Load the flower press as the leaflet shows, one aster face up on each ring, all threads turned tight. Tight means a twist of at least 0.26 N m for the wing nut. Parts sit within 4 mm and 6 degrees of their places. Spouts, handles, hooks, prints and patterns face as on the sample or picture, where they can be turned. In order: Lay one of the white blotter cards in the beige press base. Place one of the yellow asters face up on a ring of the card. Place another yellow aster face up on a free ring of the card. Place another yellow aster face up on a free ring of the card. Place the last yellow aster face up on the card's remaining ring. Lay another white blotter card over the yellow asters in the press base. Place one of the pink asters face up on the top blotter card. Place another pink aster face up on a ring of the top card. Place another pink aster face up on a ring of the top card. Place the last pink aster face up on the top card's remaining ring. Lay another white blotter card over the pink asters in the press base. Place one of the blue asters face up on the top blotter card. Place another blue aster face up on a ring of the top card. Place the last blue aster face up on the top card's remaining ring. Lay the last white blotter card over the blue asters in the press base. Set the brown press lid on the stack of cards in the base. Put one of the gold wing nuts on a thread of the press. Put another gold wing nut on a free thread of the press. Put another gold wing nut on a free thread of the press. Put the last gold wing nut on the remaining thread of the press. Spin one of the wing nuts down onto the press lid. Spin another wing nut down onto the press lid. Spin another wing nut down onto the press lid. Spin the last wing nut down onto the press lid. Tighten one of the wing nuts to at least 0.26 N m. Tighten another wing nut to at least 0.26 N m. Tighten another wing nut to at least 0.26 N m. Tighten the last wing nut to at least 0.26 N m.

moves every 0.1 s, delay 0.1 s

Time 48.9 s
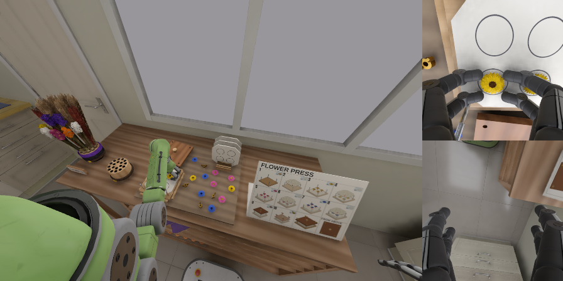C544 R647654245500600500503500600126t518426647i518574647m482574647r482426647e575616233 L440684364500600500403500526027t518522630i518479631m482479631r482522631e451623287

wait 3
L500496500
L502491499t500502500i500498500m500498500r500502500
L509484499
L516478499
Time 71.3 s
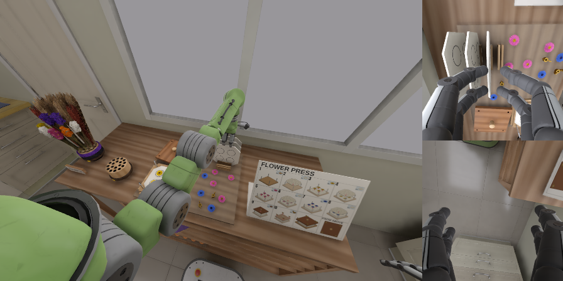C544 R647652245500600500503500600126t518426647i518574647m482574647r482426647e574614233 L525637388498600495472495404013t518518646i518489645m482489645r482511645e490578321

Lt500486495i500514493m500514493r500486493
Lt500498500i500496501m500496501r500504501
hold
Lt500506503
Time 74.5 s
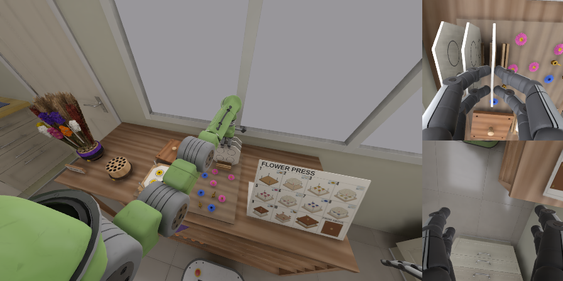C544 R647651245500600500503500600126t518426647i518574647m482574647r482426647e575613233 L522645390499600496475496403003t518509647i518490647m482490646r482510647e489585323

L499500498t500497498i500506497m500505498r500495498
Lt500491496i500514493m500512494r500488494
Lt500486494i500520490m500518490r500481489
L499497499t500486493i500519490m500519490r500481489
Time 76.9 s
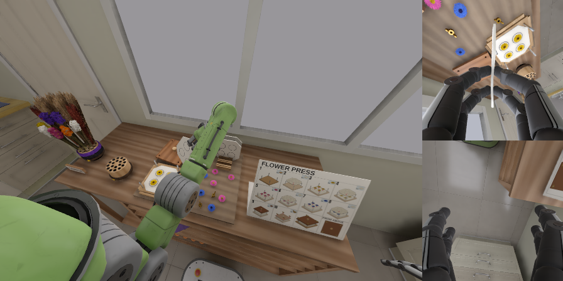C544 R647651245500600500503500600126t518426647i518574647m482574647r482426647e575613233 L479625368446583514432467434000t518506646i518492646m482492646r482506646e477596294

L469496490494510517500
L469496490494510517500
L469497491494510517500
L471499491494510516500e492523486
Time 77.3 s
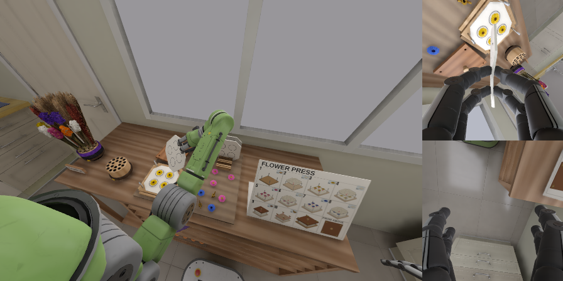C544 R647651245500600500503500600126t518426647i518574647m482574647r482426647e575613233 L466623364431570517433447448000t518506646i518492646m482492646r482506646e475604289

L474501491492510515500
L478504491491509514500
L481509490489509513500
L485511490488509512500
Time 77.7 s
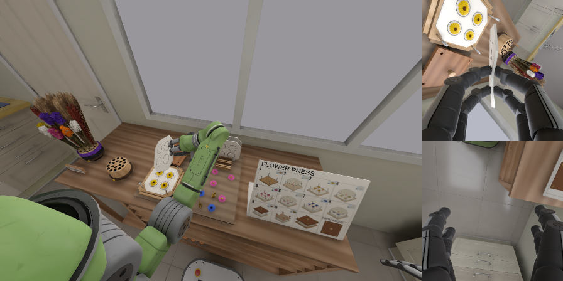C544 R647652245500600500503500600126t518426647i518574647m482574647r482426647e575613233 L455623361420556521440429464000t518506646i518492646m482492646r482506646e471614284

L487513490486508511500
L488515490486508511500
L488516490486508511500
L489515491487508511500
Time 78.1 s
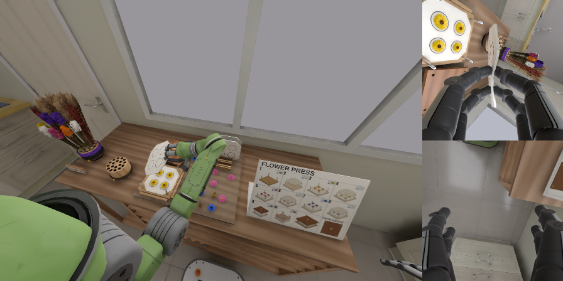C544 R647652245500600500503500600126t518426647i518574647m482574647r482426647e575613233 L450628357414547521450415486000t518506646i518492646m482492646r482506646e468619278

L490513492488507510500
L491510493490506508500
L494506495493504505500
L496503497496502502500
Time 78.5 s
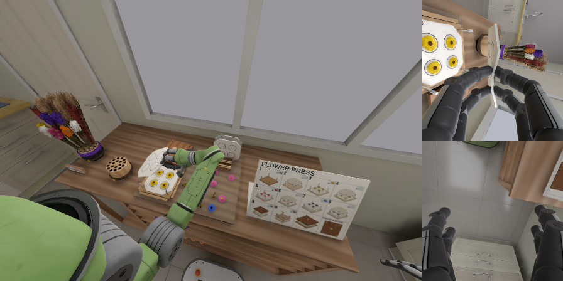C544 R647652245500600500503500600126t518426647i518574647m482574647r482426647e575613234 L446634354411538523462408506000t518506646i518492646m482492646r482506646e466622273

L498501498
hold
hold
hold
hold
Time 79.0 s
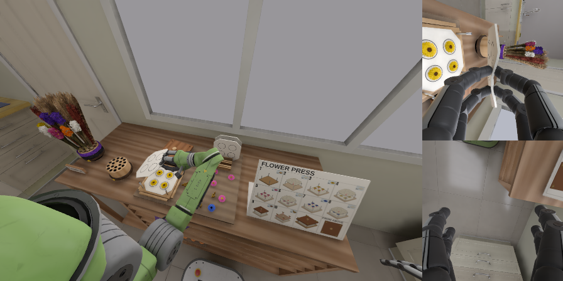C544 R647652245500600500503500600126t518426647i518574647m482574647r482426647e575613234 L445634353410537523464407510000t518506646i518492646m482492646r482506646e465623272

L499500499
L500500499
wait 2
L499500500
hold
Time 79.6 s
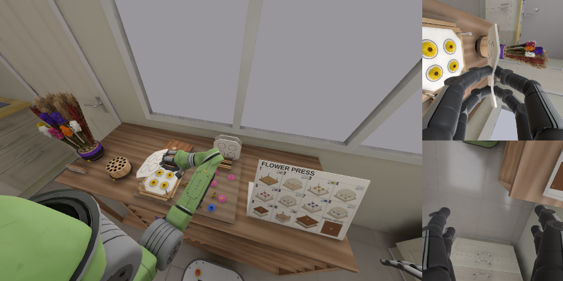C544 R647652245500600500503500600126t518426647i518574647m482574647r482426647e575613234 L445635353410537523464407510000t518506646i518492646m482492646r482506646e465623272

L499502499
L498506499
L498514499
L498522499
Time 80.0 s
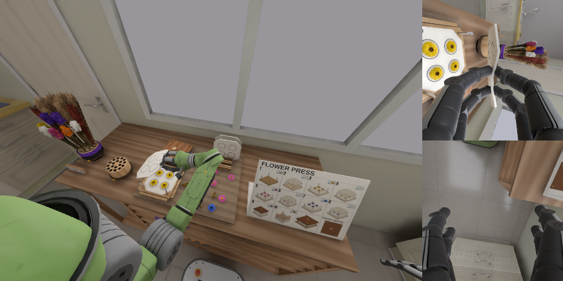C544 R647652245500600500503500600126t518426647i518574647m482574647r482426647e575613234 L445636354410537523464407510000t518506646i518492646m482492646r482506646e465623272

L499530499500501500500
L499535500
L499538500
L499538499
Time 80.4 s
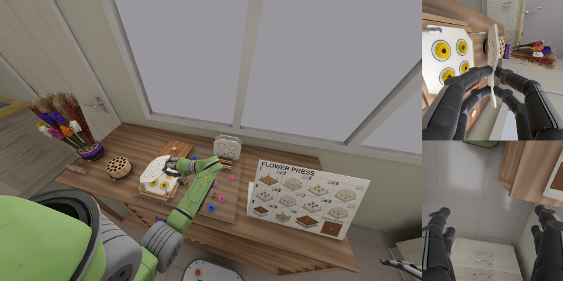C544 R647652245500600500503500600126t518426647i518574647m482574647r482426647e575613234 L445649354410537524464407510000t518506646i518492646m482492646r482506646e465626271

L500534498
L502528498m500519489
L503522498500500498500t500494498i500510496m500510496r500491496
L504517498499500495500t500499500i500501500m500500501r500499500
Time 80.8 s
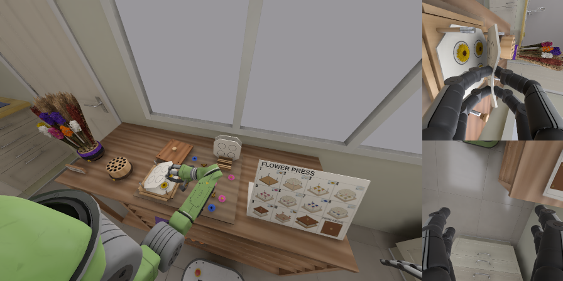C544 R647652245500600500503500600126t518426647i518574647m482574647r482426647e575613233 L446663353410537524464407510000t518506646i518492646m482492646r482506646e465629271

L503512499499500492500t500501500i500499500m500499500r500501500
L502509499498501490500t500501500i500498500m500498500r500501500
L501507499497501489500t500502499i500498499m500498499r500502499
L500505499496500488500t500503499i500498499m500498499r500502499
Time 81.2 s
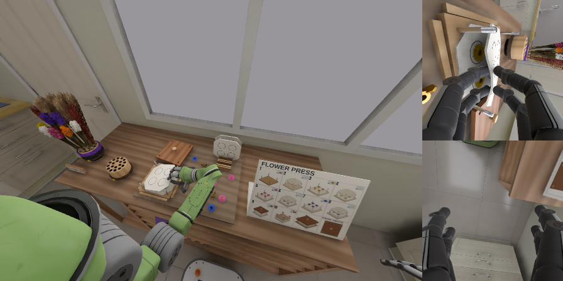C544 R647652245500600500503500600126t518426647i518574647m482574647r482426647e575613233 L447668353414546523456411512002t518508647i518490647m482490647r482508647e465629271

L499504499497500487500t500509500i500492500m500492500r500509500
L498503499497500487500t500513500i500488500m500488500r500513500
L497504499497500488500r500512501
L497504500497500488500t500506500
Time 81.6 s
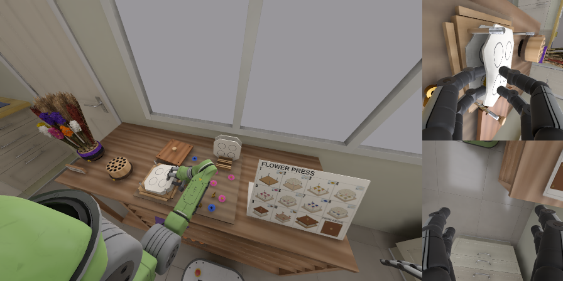C544 R647652245500600500503500600126t518426647i518574647m482574647r482426647e575613234 L448670353425563521439422516022t518519646i518482646m482481646r482518646e463628270

L497504500496500488500
L497504500496500488500
L497505500497500488500
L496505500497500487500
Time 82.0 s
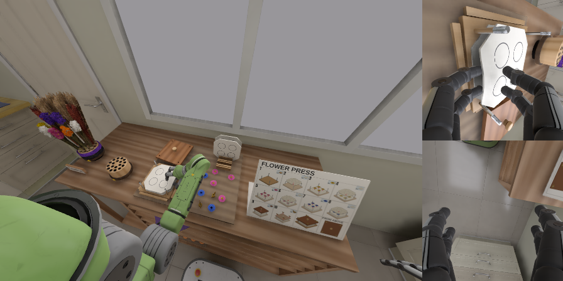C544 R647652245500600500503500600126t518426647i518574647m482574647r482426647e575613234 L447673353437575517427434520029t518522646i518477646m482477646r482522647e461626270

L497505500497500488500
L498505499497500490500
L500504499498500493500
L501502499499500496500
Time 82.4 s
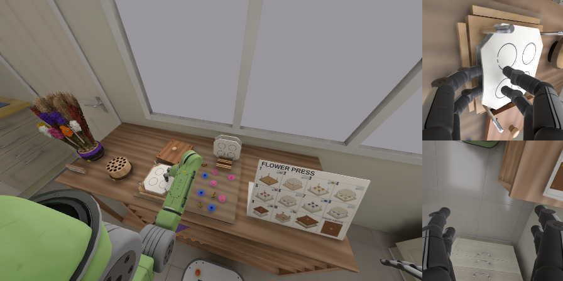C544 R647652245500600500503500600126t518426647i518574647m482574647r482426647e575613234 L447675353449585514418447523029t518522646i518477646m482477646r482523647e460625270

L502501499500500498500
hold
L501499498
L501498498
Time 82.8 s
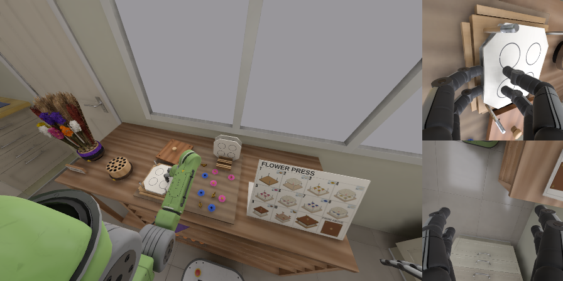C544 R647652245500600500503500600126t518426647i518574647m482574647r482426647e575613234 L448676353452586513417450523029t518522646i518477646m482477646r482523647e460625270

L503495498500500498500
L505491498499500496500
L507485497498500493500
L509480496497500490500
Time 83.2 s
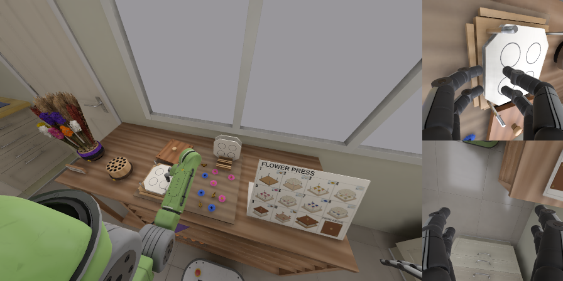C544 R647652245500600500503500600126t518426647i518574647m482574647r482426647e575613234 L450673353455588513415453523029t518522646i518477646m482477646r482523647e460624270

L510477496497500488500
L509477497496500488500
Re500499500 L507482498497500489500e499492507
L504488499498500492500e499497506
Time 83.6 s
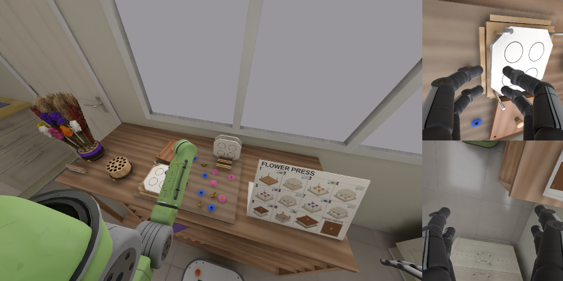C544 R647652245500600500503500600126t518426647i518574647m482574647r482426647e575613234 L455664351470595509409468525029t518522646i518477646m482477646r482523647e459619271

L501493499e499499504
L500496499499499499500e500499502
L499499499
hold
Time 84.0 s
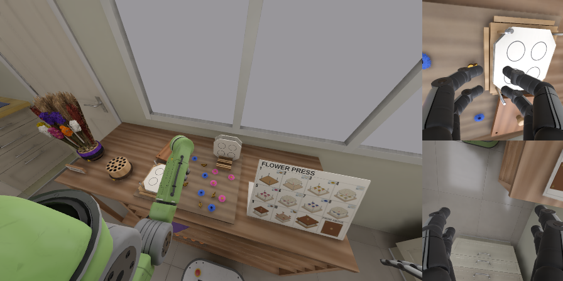C544 R647651245500600500503500600126t518426647i518574647m482574647r482426647e575612233 L456662351475596507407474525029t518522646i518477646m482477646r482523647e459618272

hold
Lt500503501i500497501m500497501r500503500
Lt500515504i500485504m500485504r500515503
Lt500531504i500467504m500467504r500533503
Lt500543500i500456500m500457500r500544500
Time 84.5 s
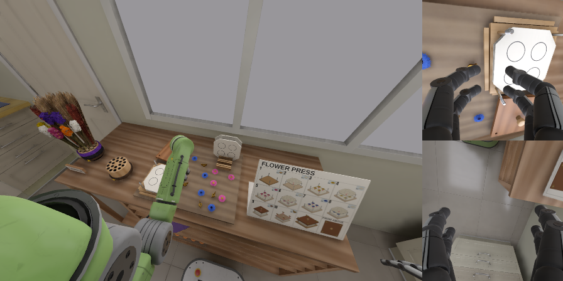C544 R647651245500600500503500600126t518426647i518574647m482574647r482426647e575612234 L456662351474596507407474525046t518531649i518469649m482469649r482531649e459618273

Lt500534497i500463496m500463496r500538496
Lt500521497r500523496
Lt500511497
Lm500496499r500503499
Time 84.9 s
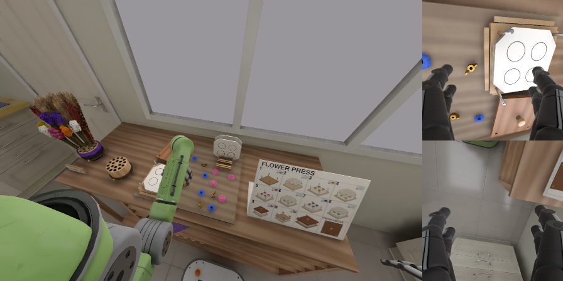C544 R647651245500600500503500600126t518426647i518574647m482574647r482426647e575612233 L456662351474596507407474525126t518572648i518428647m482428647r482573647e459618273

Lt500502499
L502500499500500499500t500489500i500506500m500506500r500494500
L506502499500499498500t500486500i500512500m500513500r500489500
L514505500500498497500t500488500i500512500m500512500r500488500
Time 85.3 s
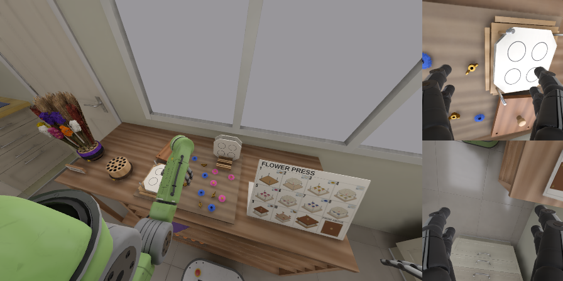C544 R647651245500600500503500600126t518426647i518574647m482574647r482426647e575612234 L457662351475597507407474525123t518569647i518430647m482430647r482571647e459618273

L524508501500496496500t500492500i500511500m500511500r500489500
L533511501500495495500t500494500i500511500m500512500r500489500
L541515501500494493500t500495500i500512500m500512500r500489500
L545516501499493492500t500495500i500511500m500512500r500489500
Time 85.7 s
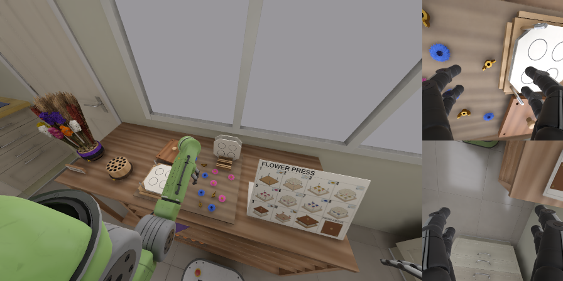C544 R647651245500600500503500600126t518426647i518574647m482574647r482426647e575612234 L468666352480598505404480519096t518557647i518445647m482445647r482556647e461618274

L545516502499493492500t500494500i500512497m500512496r500489499
L545515502499492492500t500493500i500512492m500512492r500489494
L546516501499492491500t500492499i500512486m500513486r500488489
L543515502499493492500t500491497i500511486m500511487r500487485
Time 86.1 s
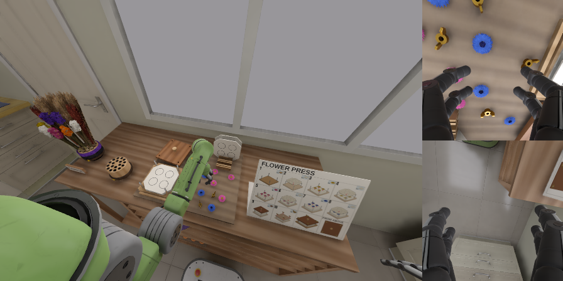C544 R647651245500600500503500600126t518426647i518574647m482574647r482426647e575612233 L487673352490600502401490508073t518550647i518461642m482461641r482541644e465617279

L537513501499494493500t500491494i500510491m500510492r500489489
L529510501500496494500t500491491i500510497m500509497r500490494
L519506500500497496500t500489487i500504499m500503499r500495498
L510503500500498497500t500489490i500505500m500504500r500495500
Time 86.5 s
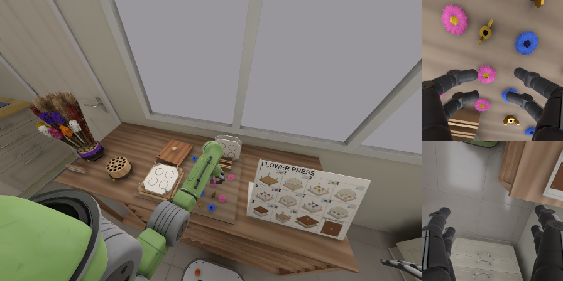C544 R647651245500600500503500600126t518426647i518574647m482574647r482426647e575612233 L501678353498600500400498501051t518539641i518472631m482472631r482529631e469617283

Lt500491494
Lt500493498i500502500r500497500
Lt500495499
Lt500502502i500508497m500509497r500491497
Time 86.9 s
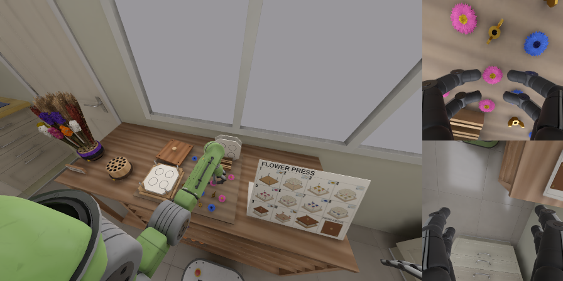C544 R647651245500600500503500600126t518426647i518574647m482574647r482426647e575612233 L504679353500600500400500500034t518526631i518476631m482476631r482524631e470617284

L499501499t500498500i500501500m500501500r500500499
L499503500i500499500m500499500r500501500
L499506500
L499510500
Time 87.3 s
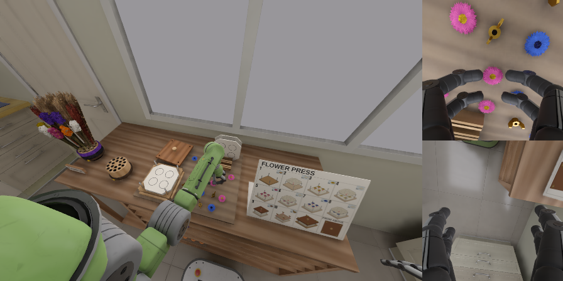C544 R647651245500600500503500600126t518426647i518574647m482574647r482426647e575612233 L504680353501600500400501500030t518525631i518479630m482479630r482521630e470618284

L498513499
L498513500
L499511500
L500507500
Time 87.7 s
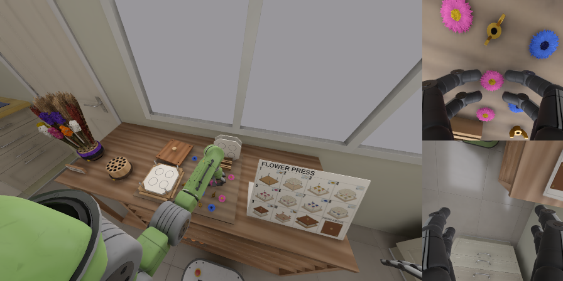C544 R647651245500600500503500600126t518426647i518574647m482574647r482426647e575612233 L504685354500600500400500500031t518524631i518477630m482477631r482523630e470620284

L499503499
hold
hold
hold
Lt500495500i500504500m500505500r500495500
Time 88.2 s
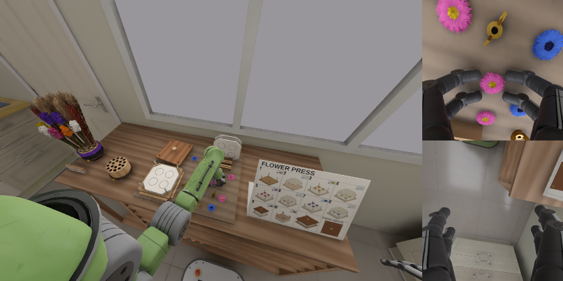C544 R647651245500600500503500600126t518426647i518574647m482574647r482426647e575612233 L504687354500600500400500500031t518524631i518477630m482477631r482523630e470620284

hold
Lt500495500i500504500m500505500
Lt500500499m500502499
Lt500500499m500501499
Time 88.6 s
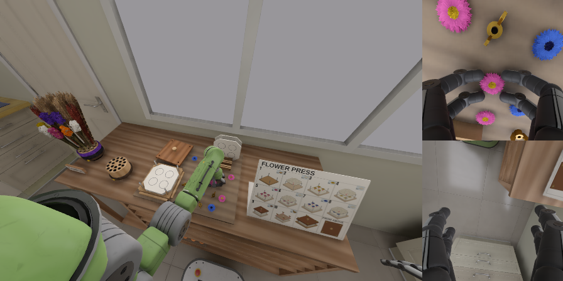C544 R647651245500600500503500600126t518426647i518574647m482574647r482426647e575612233 L504687354500600500400500500022t518518631i518481630m482481631r482518630e470620284

Lt500502500
Lt500500499i500502500m500502500r500498500
Lt500498501i500501501m500500501r500500501
Lt500498500i500502500m500501500r500498500
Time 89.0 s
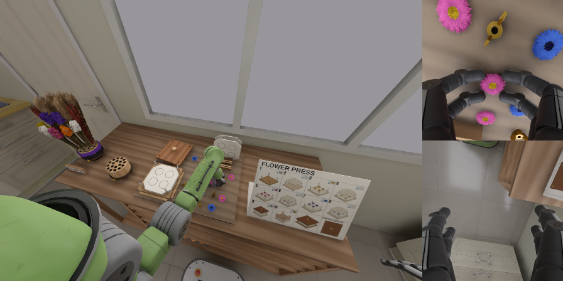C544 R647651245500600500503500600126t518426647i518574647m482574647r482426647e575612233 L504686354500600500400500500022t518519630i518482630m482482630r482518630e470620284

hold
Lt500499499i500502499m500502499r500497499
L499498499
L496494500
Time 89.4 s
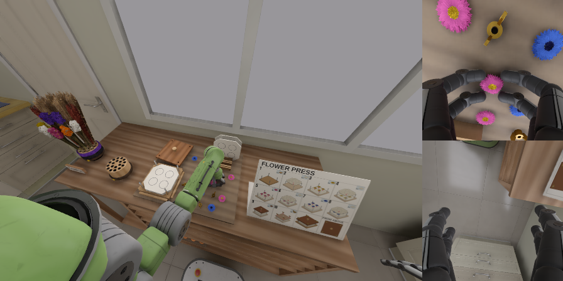C544 R647651245500600500503500600126t518426647i518574647m482574647r482426647e575612233 L504686354500600500400500500019t518518630i518483630m482483630r482516630e470620284

L492488501500501501500t500499500m500501500
L483481502500502501500
L474474504500503500500
L467469505500504500500
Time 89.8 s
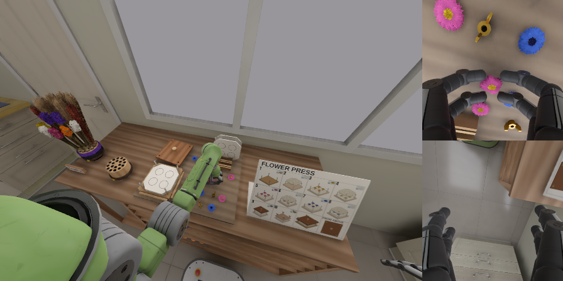C544 R647651245500600500503500600126t518426647i518574647m482574647r482426647e575612233 L499681354500600500400500501018t518517630i518483630m482484630r482515630e469619284

L463465506500504500500
L460467506500504500500
L458473506500504500500
L454480507500505501500
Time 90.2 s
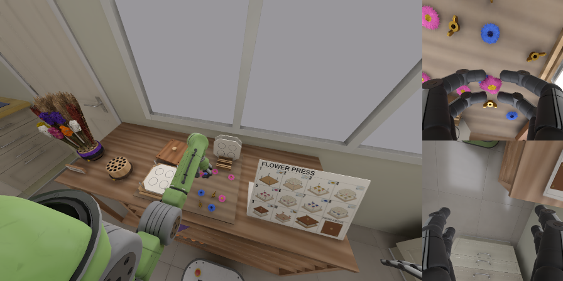C544 R647651245500600500503500600126t518426647i518574647m482574647r482426647e575612233 L484667357500600501400500507018t518517630i518483630m482484630r482515630e464614283

L450488508499505501500
L448494509499504500500
L447498509500504500500
L447501509500504501500r500501500
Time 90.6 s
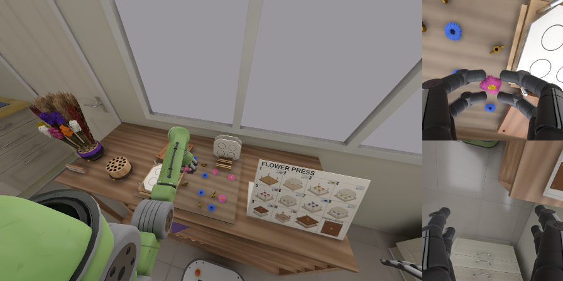C544 R647651245500600500503500600126t518426647i518574647m482574647r482426647e575612233 L464663361501600500401501514018t518517630i518483630m482484630r482515630e459612285

L447503509500505501500
L447507509501505501500
L446511508501504500500m500499500r500501500
L450514508501504501500
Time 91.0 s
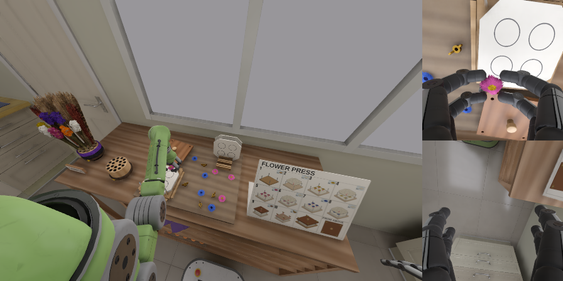C544 R647651245500600500503500600126t518426647i518574647m482574647r482426647e575612233 L442665365501600500402501521018t518517630i518483630m482484630r482516630e452614289

L456514507500504501500
L467511505
L477507503501501501500
L488504501501501501500
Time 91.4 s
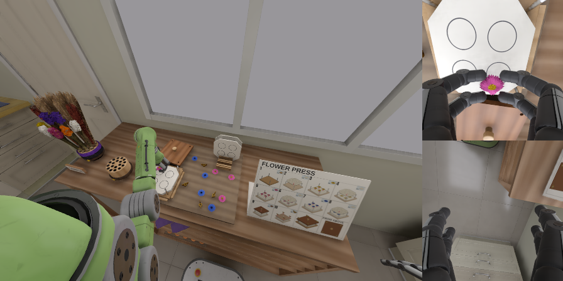C544 R647651245500600500503500600126t518426647i518574647m482574647r482426647e575612233 L426670367501600499403501525017t518517630i518483630m482483630r482517630e446616293

L496501500
hold
hold
hold
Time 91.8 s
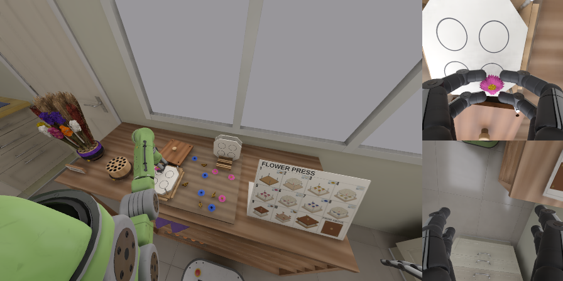C544 R647651245500600500503500600126t518426647i518574647m482574647r482426647e575612233 L424671368500600500403500525017t518517630i518483630m482483630r482517630e445616294

hold
hold
L500500499
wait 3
L500502499
L500504499
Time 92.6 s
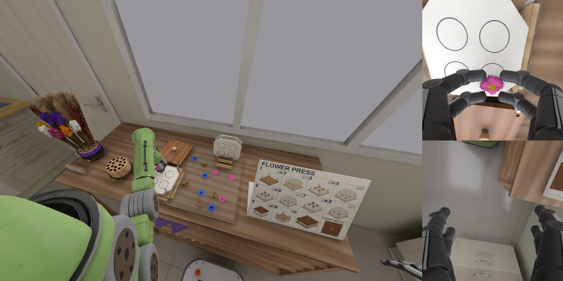C544 R647651245500600500503500600126t518426647i518574647m482574647r482426647e575612233 L424671368500600500403500525017t518517630i518483630m482483630r482517630e445616294

L500508499
L500511499
L500513499
L499512499
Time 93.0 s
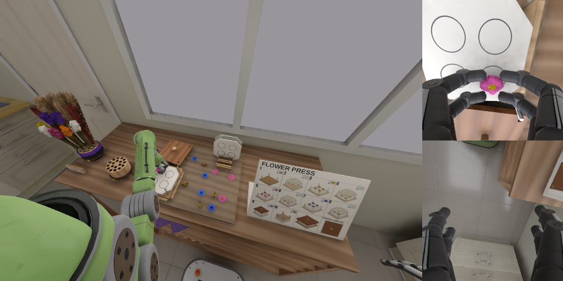C544 R647651245500600500503500600126t518426647i518574647m482574647r482426647e575612233 L424675368500600500403500525017t518517630i518483630m482483630r482517630e445618294

L499508499
L500504499i500499500
L500501499t500501500m500499500r500502500
Lt500503501i500496501m500497501r500504501
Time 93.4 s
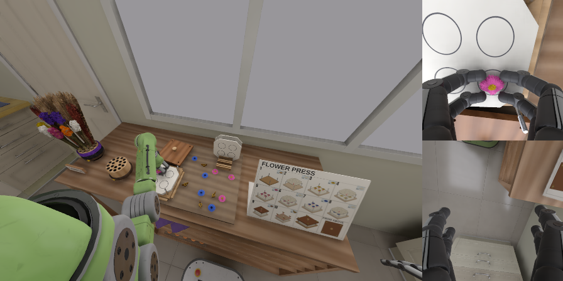C544 R647651245500600500503500600126t518426647i518574647m482574647r482426647e575612233 L424679368500600500403500525018t518517630i518483630m482483630r482517630e445619293

Lt500505501i500496501m500495501r500505501
Lr500504500
Li500498500r500502500
hold
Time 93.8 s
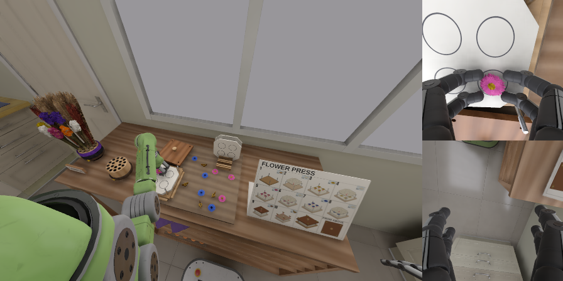C544 R647651245500600500503500600126t518426647i518574647m482574647r482426647e575612233 L424679368500600500403500525026t518521631i518480631m482479631r482521631e445619293

Li500499500
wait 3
Lt500498499i500502499m500502499r500498499
hold
Lm500502499
Li500501500m500501500
Lt500501501i500499501m500499501r500501501
Li500498501m500498501r500502501
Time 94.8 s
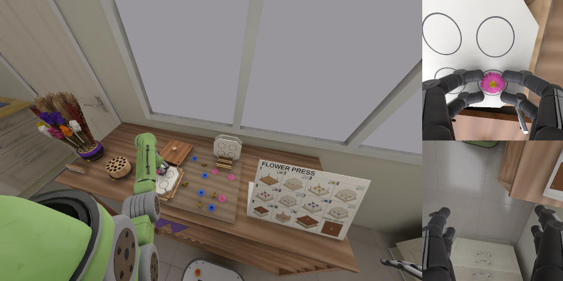C544 R647651245500600500503500600126t518426647i518574647m482574647r482426647e575612233 L424679368500600500403500525024t518520630i518480630m482480630r482520630e445619293

hold
Lt500501500
hold
Lt500498499i500502499m500502499r500498499
Lt500497499i500503499m500503499r500497499
Li500502499m500502499r500498499
Lt500501500i500501500r500499500
Li500498501m500498501r500502501
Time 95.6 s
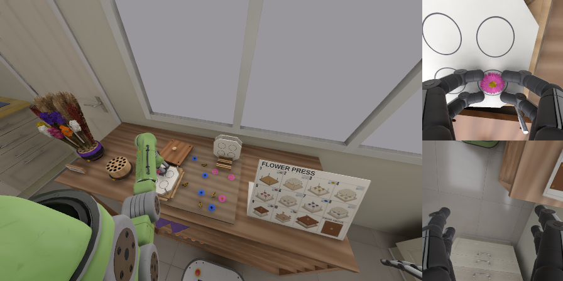C544 R647651245500600500503500600126t518426647i518574647m482574647r482426647e575612233 L424679368500600500403500525022t518519630i518481630m482481630r482519630e445619293

Lt500503501
hold
Lt500501500m500499500r500501500
Li500499500
Lt500497499i500502499m500502499r500498499
Li500503499m500503499r500497499
hold
Lt500501500i500500499m500501500r500499500
